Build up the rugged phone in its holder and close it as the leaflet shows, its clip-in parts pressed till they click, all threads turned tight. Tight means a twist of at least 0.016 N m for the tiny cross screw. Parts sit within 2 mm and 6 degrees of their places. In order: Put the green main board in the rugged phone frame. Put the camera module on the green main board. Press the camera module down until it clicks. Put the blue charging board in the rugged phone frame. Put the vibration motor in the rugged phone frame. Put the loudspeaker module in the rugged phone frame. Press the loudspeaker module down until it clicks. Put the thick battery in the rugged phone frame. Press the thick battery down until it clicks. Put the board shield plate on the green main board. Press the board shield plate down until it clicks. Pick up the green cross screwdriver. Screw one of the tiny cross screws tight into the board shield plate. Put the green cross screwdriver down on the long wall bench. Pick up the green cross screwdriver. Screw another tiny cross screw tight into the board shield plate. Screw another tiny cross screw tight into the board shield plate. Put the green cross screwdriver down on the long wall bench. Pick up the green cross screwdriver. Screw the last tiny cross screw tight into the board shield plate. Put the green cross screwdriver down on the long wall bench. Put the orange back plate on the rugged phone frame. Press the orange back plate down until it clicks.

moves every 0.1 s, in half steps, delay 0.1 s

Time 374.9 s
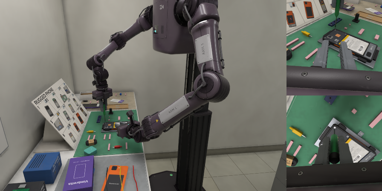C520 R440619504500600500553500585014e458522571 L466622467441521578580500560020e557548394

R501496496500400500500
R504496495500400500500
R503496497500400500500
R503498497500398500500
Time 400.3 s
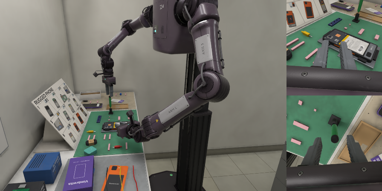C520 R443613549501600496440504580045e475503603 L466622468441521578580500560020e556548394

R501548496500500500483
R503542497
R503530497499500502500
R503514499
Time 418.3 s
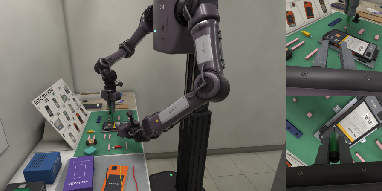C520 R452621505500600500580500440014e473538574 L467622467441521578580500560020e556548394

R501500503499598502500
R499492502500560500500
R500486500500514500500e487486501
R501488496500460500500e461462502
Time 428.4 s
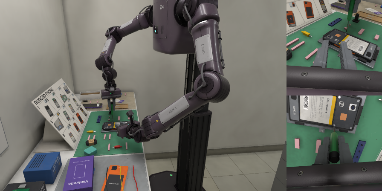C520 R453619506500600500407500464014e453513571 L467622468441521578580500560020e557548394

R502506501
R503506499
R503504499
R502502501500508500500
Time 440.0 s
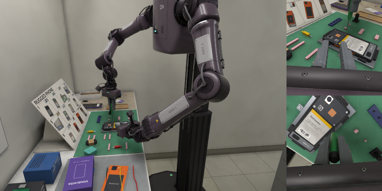C520 R453618506500600500409500541014e456516573 L466622467441521578580500560020e557548394

R499496502500400500500
R499498502500404500500
R499502502500426500500
R500504500500454500500
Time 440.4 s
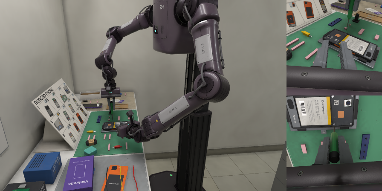C520 R452618506500600500402500478014e454513572 L466622468441521578580500560020e557548394

R503504499500478500500
hold
R504498501499498502500
hold
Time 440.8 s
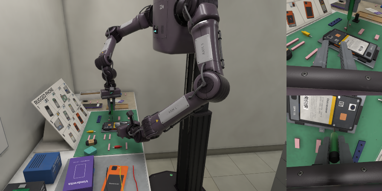C520 R453619506500600500407500463014e453512571 L466622467441521578580500560020e557548394

hold
R502500501500516500500
R504502501500536500500
R506500502500558500500
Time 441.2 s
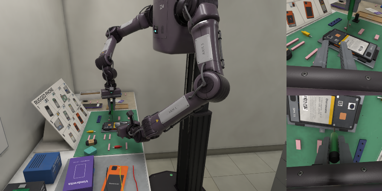C520 R453619506500600499404500472014e453513572 L467622468441521578580500560020e557548394

R504498500500576500500
R503498499500574500500
R503500499500566500500
R504500500500562500500
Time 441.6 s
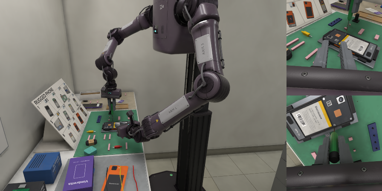C520 R453619506500600500405500530014e456516573 L467622468441521578580500560020e557548394

R503500499500558500500
R502502501500534500500
R502504501500510500500
R502506501
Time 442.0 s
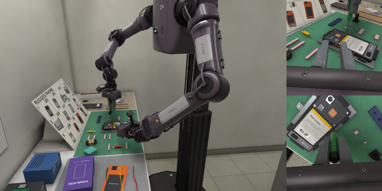C520 R453619506500600500416500555014e457518573 L466622467441521578580500560020e557548394

R502506501
R502506501
R502506501
R502504501
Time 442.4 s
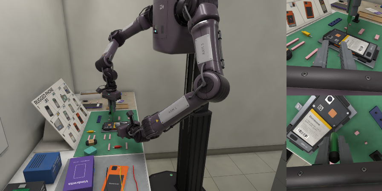C520 R453621506500600500416500555014e457519573 L466622467441521578580500560020e557548394

R503504499500508500500
R504504500500544500500
R505504498500582500500
R503504497500596500500
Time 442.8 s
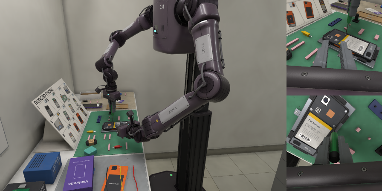C520 R454621506500600500431500573014e458520573 L467622468441521578580500560020e557548394

R503504499498600499500
R503504499497602501500e512516502
R503504497499602502500
R501504496500600500500
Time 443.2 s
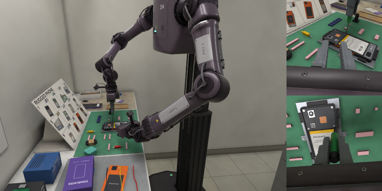C520 R454621505499600500511500599014e461525574 L467622468441521578580500560020e556548394

R499504497498600499500
R498504499498600499500
R500504500497600501500
R498504499499602502500
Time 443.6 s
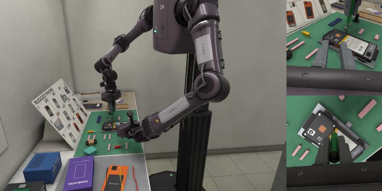C520 R453621505500600500570500571014e463528574 L467622467441521578580500560020e556548394

R496504499500602500500
R496504500500600500500
R497504501499600502500
R499504504499602502500e514512503
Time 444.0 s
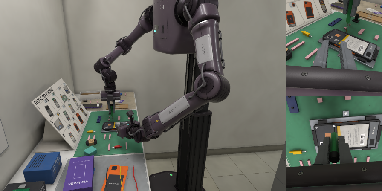C520 R453621505500600501600500492014e468533574 L467622467441521578580500560020e557548394

R499504504499602502500
R499504504499600502500
R500504504499600502500
R499504504500600500500
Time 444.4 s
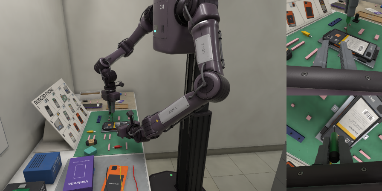C520 R452621505500600500565500424014e472536575 L467622467441521578580500560020e556548394

R500502504500594500500
R500496504499558502500e504502501
R501488503499512502500e486486503
R501486498500460500500e462466499
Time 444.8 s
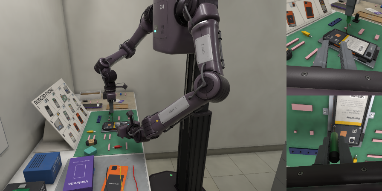C520 R452620505499600500528500404014e473536575 L466622468441521578580500560020e557548394

R501492498501418498500e461464496
R501496498500402500500e474476495
R505498498500400500500
R503498499500400500500
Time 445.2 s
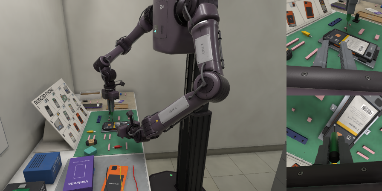C520 R452620505500600500583500444014e466530575 L466622467441521578580500560020e557548394

R503496499500400500500
R504496500500400500500
R504498500500400500500
R504498500500400500500
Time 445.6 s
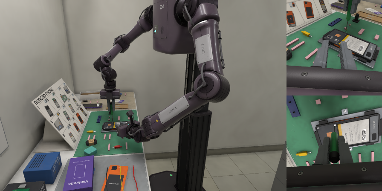C520 R453619505500600500598500518014e463527574 L467622467441521578580500560020e557548394

R506496502499400502500e482478496
R506496502499398502500
R504498500500398500500
R504498501500400500500
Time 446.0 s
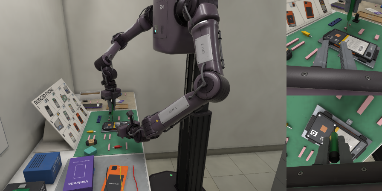C520 R453619505500600500557500582014e460523574 L467622468441521578580500560020e557548394

R504496501500400500500
R503496503500400500500
R503498503500400500500
R503498503500398500500
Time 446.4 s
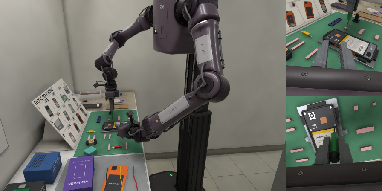C520 R454619505500600500483500599014e457519573 L466622467441521578580500560020e557548394

R503496503500398500500
R501496503500400500500
R500498504500400500500
R500498504500398500500
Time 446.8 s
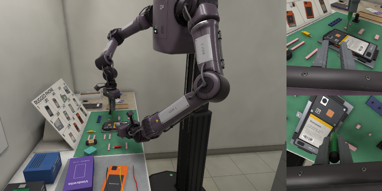C520 R454618506500600500418500558014e455516572 L466622468441521578580500560020e557548394

R499496502500398500500
R500496500500400500500
R499498502500404500500
R499502502500428500500
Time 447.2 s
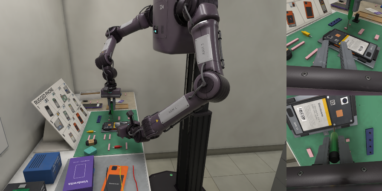C520 R453618506500600500401500485014e453512571 L466622467441521578580500560020e557548394

R500504500500454500500
R502504501500478500500
hold
hold
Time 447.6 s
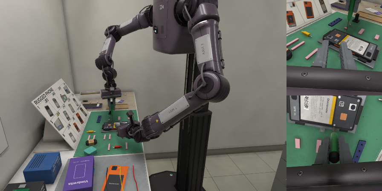C520 R453619506500600500407500464014e452511570 L466622467441521578580500560020e557548394

R502500501500540500500
R502500501500580500500
R504500500500594500500
R506498500499594502500
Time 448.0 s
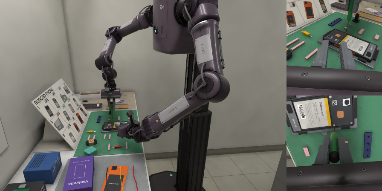C520 R453619506500600500400500503014e453513571 L466622467441521578580500560020e557548394

R504498500499594502500
R503500497500588500500
R503502499500554500500
R502504501500518500500
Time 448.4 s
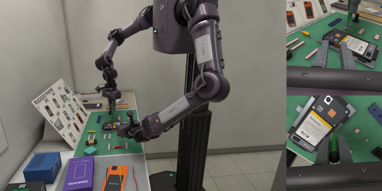C520 R454619506500600500425500566014e456518573 L467622468441521578580500560020e557548394

R502506501
R503506499
R503506499
R502506501
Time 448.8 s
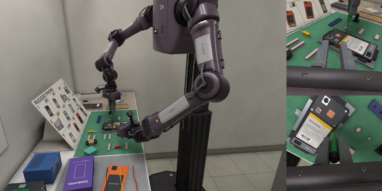C520 R453621506500600500426500567014e456518572 L466622467441521578580500560020e557548394

R502504501
R502502501
hold
hold
R504502501498544499500e503504499
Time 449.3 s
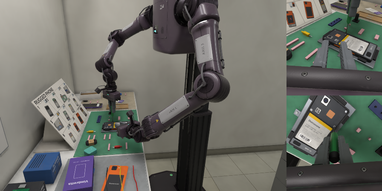C520 R453621506500600500426500567014e456519572 L467622468441521578580500560020e557548394

R504502500498588499500
R503502497500602500500
R503502497500600500500
R503502497500576500500
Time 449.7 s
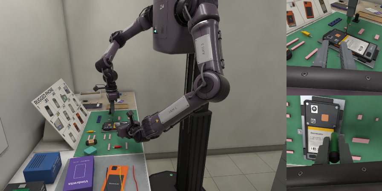C520 R454622505500600500478500598014e458521573 L467622468441521578580500560020e557548394

R503502499498548499500
R502502501498536499500
R502502501498536499500
R501502498500536500500
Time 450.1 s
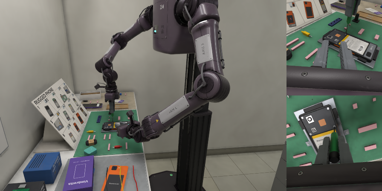C520 R454622505500600500520500598014e461524574 L467622468441521578580500560020e557548394

R501502498500534500500
R501502498500534500500
R501502498500534500500
R502498501500488500500
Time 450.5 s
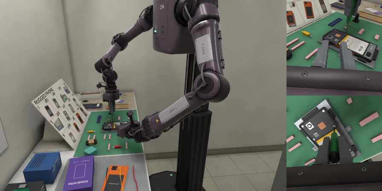C520 R453622505500600501542499591014e461525574 L467622468441521578580500560020e557548394

hold
hold
hold
hold
R502500501499516502500
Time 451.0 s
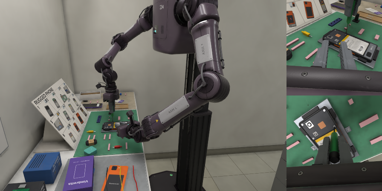C520 R453621505500600500534499594014e461525574 L466622468441521578580500560020e557548394

R503502499499534502500
R501502498500550500500
R500502500498558499500
R502498501500498500500
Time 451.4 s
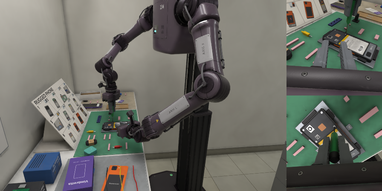C520 R453622505500600501555500584014e462526574 L467622467441521578580500560020e557548394

hold
hold
R500500500
hold
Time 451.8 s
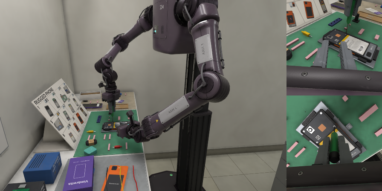C520 R453621505500600501554499584014e462526574 L466622468441521578580500560020e557548394

hold
R503494499499496502500
R500488500497492501500
R500482500
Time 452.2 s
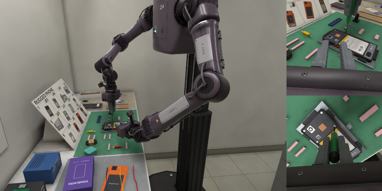C520 R453620505500600500551500586014e462526574 L466622467441521578580500560020e557548394

R502480501
R504486501
hold
R503502499
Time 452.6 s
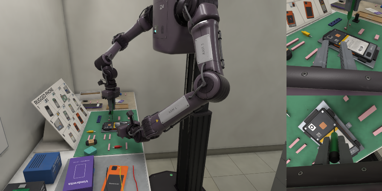C520 R453618505500600500551500586014e462525575 L467622468441521578580500560020e557548394

R501506498
R502504501
hold
hold
hold
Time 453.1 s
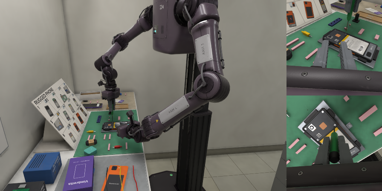C520 R453619505500600500551500586014e462525575 L466622468441521578580500560020e557548394

R501504503500510500500
R503508503500520500500
R503508503500514500500
R502506501
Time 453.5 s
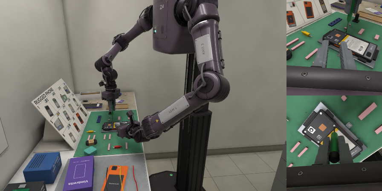C520 R453620505500600500559500581014e463526575 L466622467441521578580500560020e557548394

R502506501
R502506501
R502504501
R502504501
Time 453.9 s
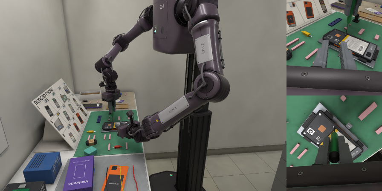C520 R453621505500600500559500581014e463526575 L467622467441521578580500560020e557548394

hold
hold
R502498501
R502490501
R502482501
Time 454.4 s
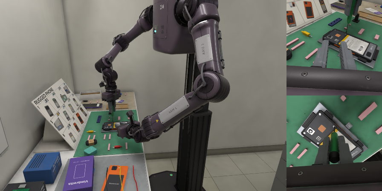C520 R453621505500600500559500581014e463526575 L466622468441521578580500560020e556548394

R502478501
R502486501
hold
R502502501
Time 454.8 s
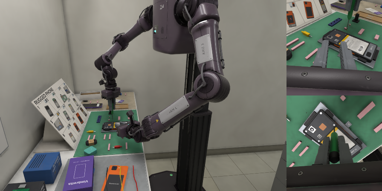C520 R453618505500600500559500581014e462525575 L467622468441521578580500560020e557548394

R502506501
hold
hold
hold
R503504499502502501500
